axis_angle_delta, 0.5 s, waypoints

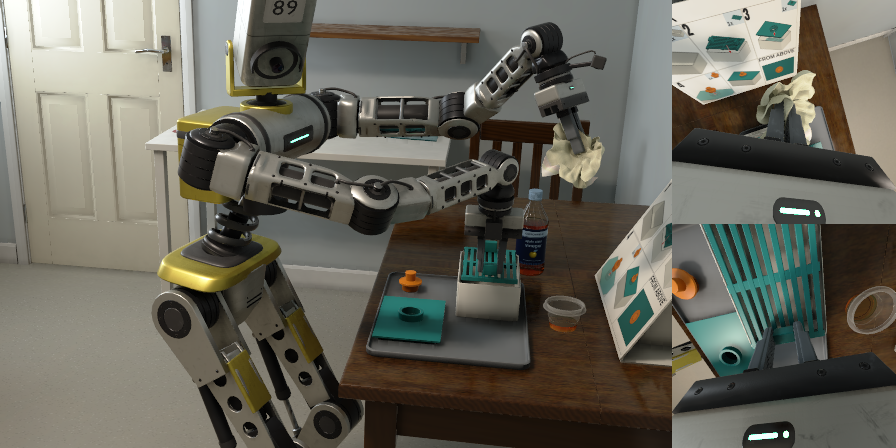R 470 143 112, -3 8 -100, 96 28 0, 27. L 616 164 370, 45 -11 -89, -24 -97 0, 3. Base. Camera 886 -1437 736, -41 85 -32, 90 44 1

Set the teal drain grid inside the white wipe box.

right position: 0.0 0.0 -5.7; gripper: 0.0
left position: 0.0 0.0 0.0; gripper: 0.6
base: 0.0 0.0 0.0
